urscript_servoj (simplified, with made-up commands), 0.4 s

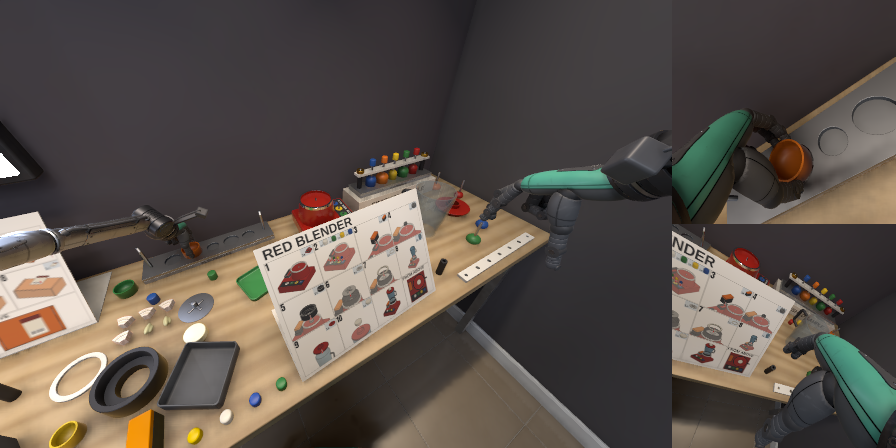R joints 18 62 16 134 74 -98 21, 380 -293 330, 0 0 -100, 97 26 0, 96, tips 15 -12 123, 23 106 124, 6 106 125, -10 40 66, -21 39 60. L joints 87 48 -119 53 73 -34 58, 631 478 46, 1 -1 -100, -86 -51 -1, 47, tips 15 -15 124, 24 -78 125, 6 -77 125, -10 -43 56, -22 -42 51. Torso joints 323. Base. Head 0 36. Camera 110 0 571, 78 0 -63, 0 -100 0
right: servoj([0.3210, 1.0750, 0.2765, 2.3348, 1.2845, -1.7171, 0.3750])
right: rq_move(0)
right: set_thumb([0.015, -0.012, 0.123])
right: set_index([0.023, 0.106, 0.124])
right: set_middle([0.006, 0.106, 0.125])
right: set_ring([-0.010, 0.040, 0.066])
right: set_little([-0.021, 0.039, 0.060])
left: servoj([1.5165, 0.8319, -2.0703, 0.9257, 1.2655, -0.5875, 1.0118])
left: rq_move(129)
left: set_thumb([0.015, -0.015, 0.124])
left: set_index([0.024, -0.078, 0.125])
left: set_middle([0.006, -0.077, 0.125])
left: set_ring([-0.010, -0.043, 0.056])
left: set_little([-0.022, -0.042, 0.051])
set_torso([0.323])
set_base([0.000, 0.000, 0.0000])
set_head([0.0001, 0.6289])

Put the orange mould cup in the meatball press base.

right: servoj([0.3217, 1.0753, 0.2753, 2.3345, 1.2844, -1.7168, 0.3753])
left: servoj([1.4980, 0.8200, -2.0658, 0.9041, 1.2703, -0.5766, 1.0077])
left: rq_move(168)
left: set_thumb([0.015, -0.027, 0.123])
left: set_index([0.023, -0.073, 0.125])
left: set_middle([0.006, -0.071, 0.124])
left: set_ring([-0.010, -0.044, 0.055])
left: set_little([-0.021, -0.041, 0.051])
set_base([0.000, 0.000, -0.0001])
set_head([-0.0026, 0.6261])
